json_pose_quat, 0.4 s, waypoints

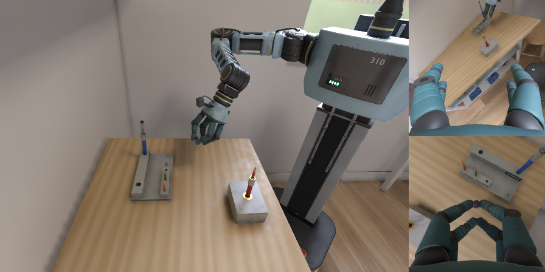R 508 -285 137, 48 -11 -87, -22 -98 0, 8, tips 19 -12 130, 19 12 131, -19 6 130, -19 -6 130. L 407 237 320, 42 -70 -57, -88 -18 -43, 112, tips 19 66 131, 19 -66 131, -19 -66 131, -19 66 131. Base. Camera 957 97 551, -64 -52 -56, -67 74 8
{"right": {"position": [0.508, -0.285, 0.137], "rotation": [0.029, 0.961, -0.107, 0.253], "gripper": 0.008, "thumb": [0.019, -0.012, 0.130], "index": [0.019, 0.012, 0.131], "middle": [-0.019, 0.006, 0.130], "ring": [-0.019, -0.006, 0.130]}, "left": {"position": [0.407, 0.237, 0.320], "rotation": [0.110, 0.624, -0.629, 0.451], "gripper": 0.112, "thumb": [0.019, 0.066, 0.131], "index": [0.019, -0.066, 0.131], "middle": [-0.019, -0.066, 0.131], "ring": [-0.019, 0.066, 0.131]}, "base": [0.000, 0.000, 0.000]}

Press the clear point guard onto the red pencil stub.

{"right": {"position": [0.482, -0.117, 0.199], "rotation": [-0.018, 0.965, 0.072, 0.252], "gripper": 0.000, "thumb": [0.019, -0.007, 0.128], "index": [0.019, 0.000, 0.126], "middle": [-0.019, -0.003, 0.125], "ring": [-0.019, 0.003, 0.125]}, "left": {"rotation": [0.109, 0.623, -0.629, 0.451]}}
